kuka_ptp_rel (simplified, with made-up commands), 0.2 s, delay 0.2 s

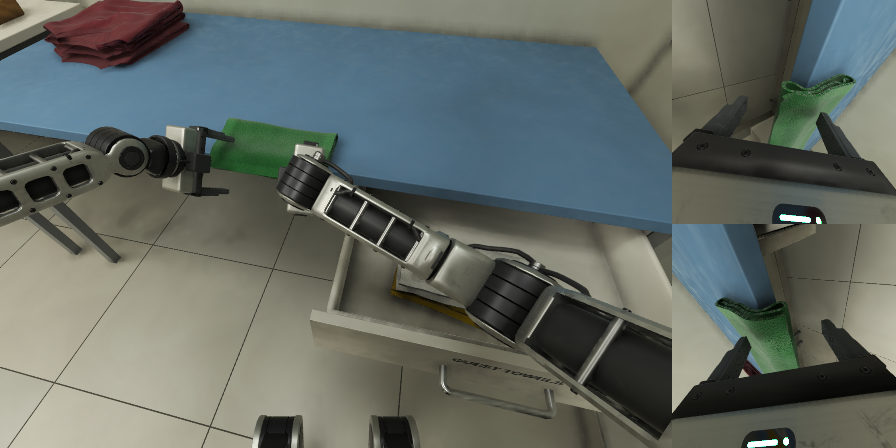R joints 42 -1 -60 79 -3 -72 -21, 562 61 799, 74 9 -66, -67 15 -73, 100. L joints 59 52 -77 83 76 -28 -81, 601 233 799, 63 -41 -66, 67 -16 73, 97. Torso joints 355. Base. Head 0 52. Camera 115 0 1221, 62 0 -79, 0 -100 0

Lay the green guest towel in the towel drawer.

R: PTP_REL {A1 -0.80, A2 0.28, A3 -2.21, A4 -0.90, A5 -6.78, A6 2.23, A7 3.35}
R: GRIP(91.6)
L: PTP_REL {A1 -2.95, A2 -0.15, A3 1.08, A4 -0.36, A5 -5.11, A6 6.71, A7 2.12}
L: GRIP(92.0)
